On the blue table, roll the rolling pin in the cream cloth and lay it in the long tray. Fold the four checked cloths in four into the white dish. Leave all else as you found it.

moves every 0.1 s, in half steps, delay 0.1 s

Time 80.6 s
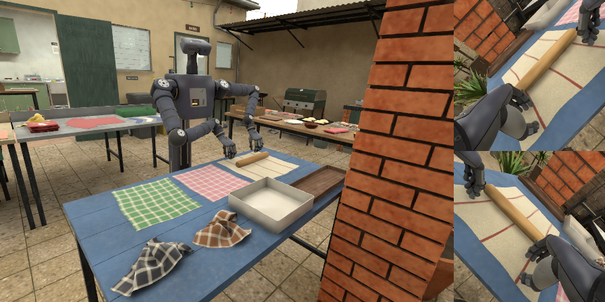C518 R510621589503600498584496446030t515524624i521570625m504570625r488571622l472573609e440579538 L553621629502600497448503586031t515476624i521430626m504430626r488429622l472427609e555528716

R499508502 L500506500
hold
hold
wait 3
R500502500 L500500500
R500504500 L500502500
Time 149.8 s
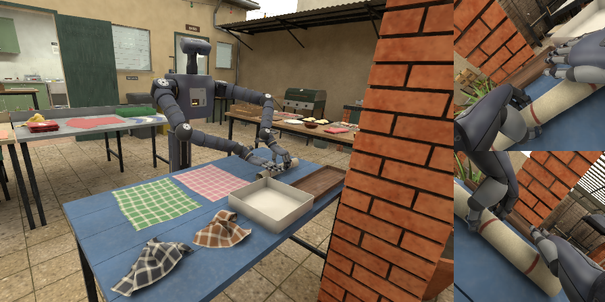C518 R557626530538589474573454450029t556604574i527644597m504654602r482645597l460623585e446571534 L584621554516597482433524570043t516486625i521429626m504429626r488429622l472433610e571538648

R436492501503500503500
R438490498504502506500
R440486494504502506500
R442484493504500506500e453484467
R440482492504500506500e453480467
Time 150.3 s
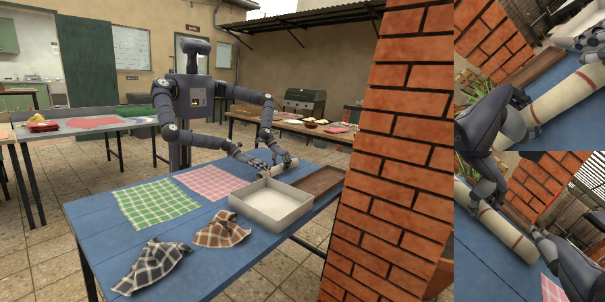C518 R539623530534591476574458448030t556604574i527644597m504654602r482645597l460623585e431569525 L584621554516597482433524570043t516486625i521429626m504429626r488429622l472433610e571538648

R441480490504502506500e452482471
R442480488504502506500e450482474
R442480488e449480476
R442480488502500505500
R440478488504502506500
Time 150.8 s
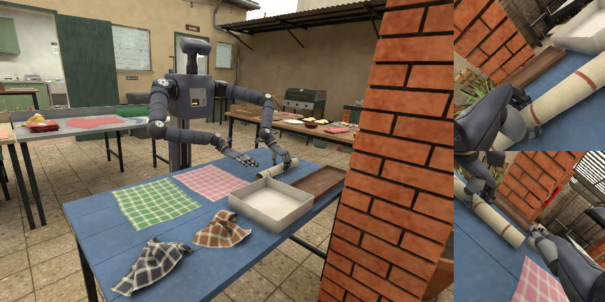C518 R520616527529593479576464446030t556604574i527644597m504654602r482645597l460623585e417564518 L584621554516597482433524570043t516486625i521429626m504429626r488429622l472433610e571538648

R442478488504502506500
R442480488504502506500
R442480488504502506500
R441482490504500506500e447468486
R441482490506500507500
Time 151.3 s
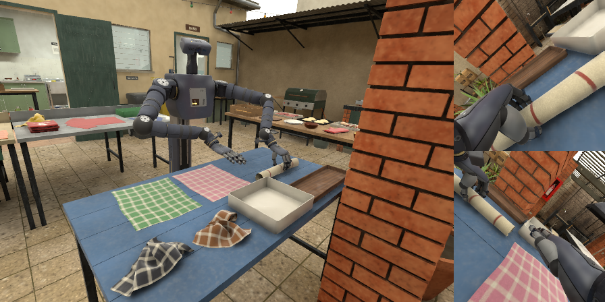C518 R505611525525595481577469444030t556604574i527644597m504654602r482645597l460623585e402557514 L584621554516597482433524570043t516486625i521429626m504429626r488429622l472433610e571538648

R441482490506502507500
R441482490506502507500
R440482492505500509500
R440480492505500509500
R441482490506502507500
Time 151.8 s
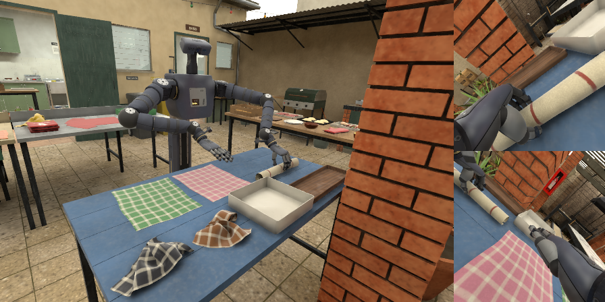C518 R487605522518598487578478441030t556604574i527644597m504654602r482645597l460623585e386549514 L584621554516597482433524571043t516486625i521429626m504429626r488429622l472433610e571538648

R441482490506502507500
R441482490506502507500
R441482490505500509500
R440482492505500509500
R440482492506502507500
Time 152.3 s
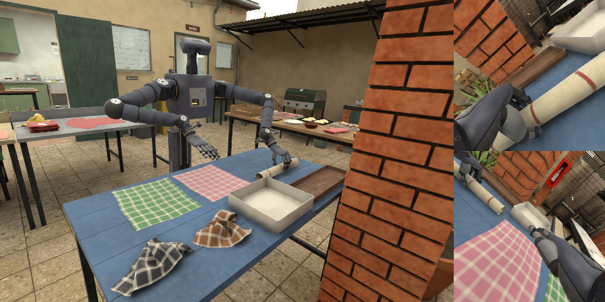C518 R471601521511599491578485440030t556604574i527644597m504654602r482645597l460623585e370539517 L584621554516597482433524571043t516486625i521429626m504429626r488429622l472433610e571538648

R441482490506502507500
R447484491506500507500
R457486493504500506500
R469490496502502505500
R481494499
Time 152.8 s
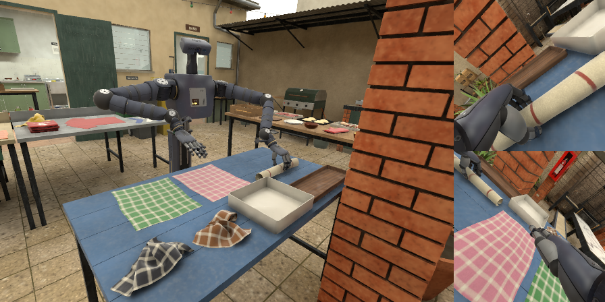C518 R457597519506600495578492438030t556604574i527644597m504654602r482645597l460623585e358531523 L584621554516597482433524570043t516486625i521429626m504429626r488429622l472433610e571538648

R490498498502500501500
hold
Ll500503499
hold
hold
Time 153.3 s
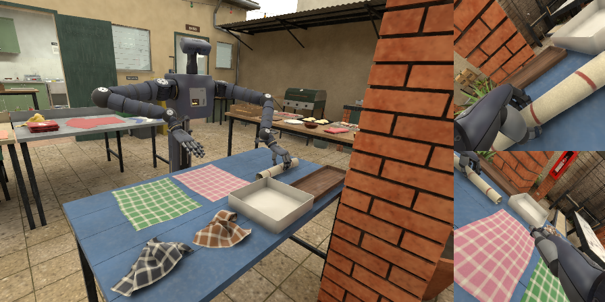C518 R456596519506600496578493438030t556604574i527644597m504654602r482645597l460623585e356530524 L584621554516597482433524571043t516487625i521429626m504429626r488429622l472433609e571538648

Ri500499501
Rt514488507i499493507m500496504r500499501
Rt523461524i497485515m500484513r501492508l501498502
Rt509432540i496471522m500469519r503483514l504493508
Rt470414542i496471519m500468516r504476517l508488512
Rt441422525m500471509r504474514l510486512
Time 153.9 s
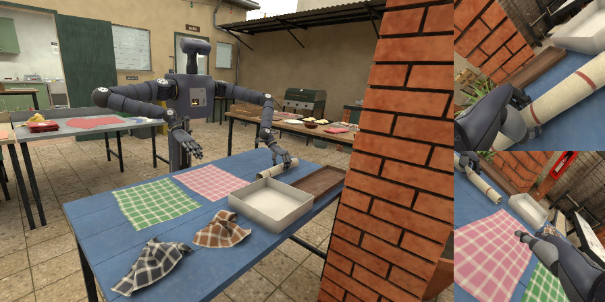C518 R456596519506600496578493438067t568537616i522616620m504623621r485628612l464616593e357530524 L584621554516597482433524571043t516487625i521429626m504429626r488429622l472433609e571538648

Rt449452508i499490504m500483504r502483508l507492507
Rt473477498r501488505l503497503
Rt491492498l502496503
Rt496497499
L500498500
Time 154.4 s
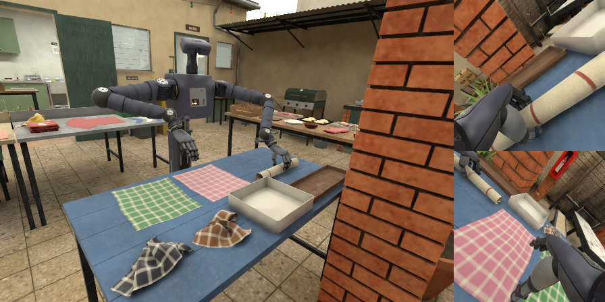C518 R456596519506600496578493438096t517489623i521606624m504607625r488607622l471606601e357531524 L584621554516597482433524571043t516487625i521429626m504429626r488429622l472433609e571538648

L500492500
L503482499
L504468500
L507456499i499519495
L510450498501500498500r500503499
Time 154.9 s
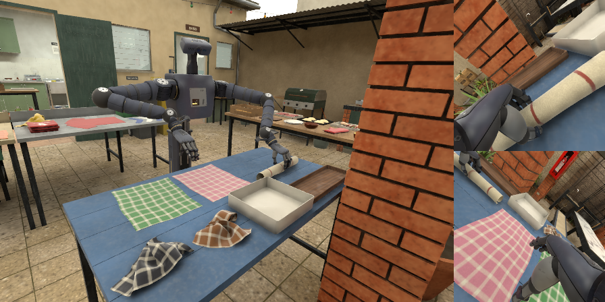C518 R457597519506600496578493438096t515488623i521606624m504607625r488607622l472604602e357531524 L585617554516597482433524570043t517487625i521429626m504429626r488430621l472435609e571535649

L518446494
L530448491e503464497
L540454487t500464491e502464494
L546460483m500511497
L547470481
